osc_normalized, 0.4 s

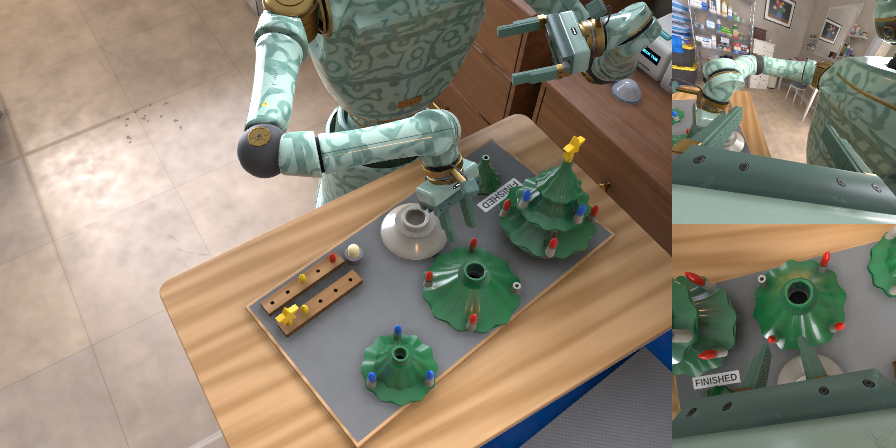R 562 -86 97, 40 14 -90, 31 -95 -1, 38. L 383 83 308, -29 -94 -16, -96 29 3, 110. Base. Camera 1138 -502 1115, -54 17 -82, 36 93 -5

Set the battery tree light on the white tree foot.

[-0.189, -0.538, 0.042, -0.006, 0.026, -0.277, 0.31, 0.000, 0.000, 0.000, 0.000, 0.000, 0.000, -1.00, 0.000, 0.000, 0.000]
